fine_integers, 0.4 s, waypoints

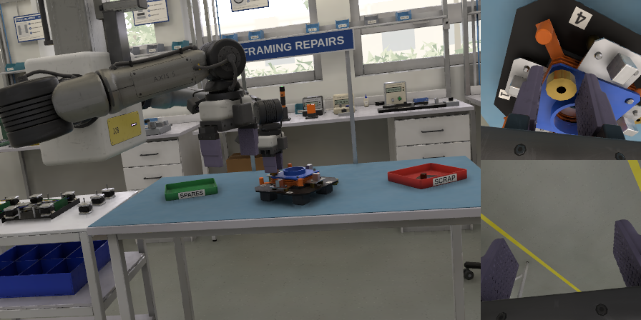R 470 -400 257, 0 0 -100, 47 88 0, 94. L 456 214 102, 0 0 -100, 30 96 0, 34. Base. Camera 679 -1313 412, -20 96 -18, 98 19 -12
46994,-40023,25724,7639,30468,57,9400,45557,21419,10165,-4689,-31044,24,3427,0,0,0

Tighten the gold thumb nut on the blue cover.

46999,-40027,25704,7637,30467,57,9400,45547,21414,10227,9344,-29950,49,3426,4,2,-1
